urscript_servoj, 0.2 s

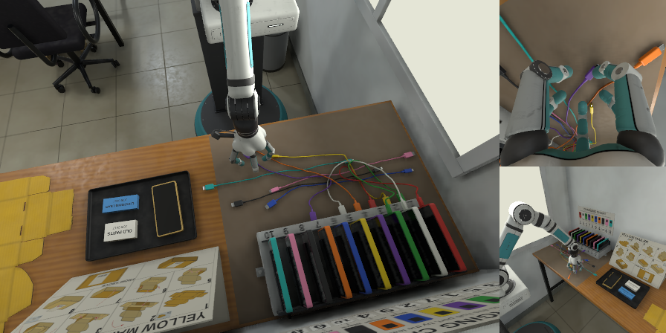R joints 6 33 110 8 32 -120, 583 -36 846, 9 6 -99, -31 95 3, 61, tips 0 -39 147, 36 -11 147, 23 31 147, -23 31 147, -37 -11 146. Torso joints 654. Base. Camera 929 -98 1599, -38 6 -92, 20 98 -2
servoj([0.1033, 0.5793, 1.9125, 0.1328, 0.5655, -2.0930])
rq_move(156)
set_thumb([0.000, -0.039, 0.147])
set_index([0.036, -0.011, 0.147])
set_middle([0.023, 0.031, 0.147])
set_ring([-0.023, 0.031, 0.147])
set_little([-0.037, -0.011, 0.146])
set_torso([0.654])
set_base([0.000, 0.000, 0.0000])

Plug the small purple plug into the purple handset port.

servoj([0.1182, 0.5565, 1.9364, 0.1581, 0.5573, -2.1305])
set_index([0.040, -0.014, 0.149])
set_middle([0.023, 0.032, 0.147])
set_ring([-0.024, 0.032, 0.147])
set_little([-0.038, -0.011, 0.147])
set_base([0.000, 0.000, -0.0001])
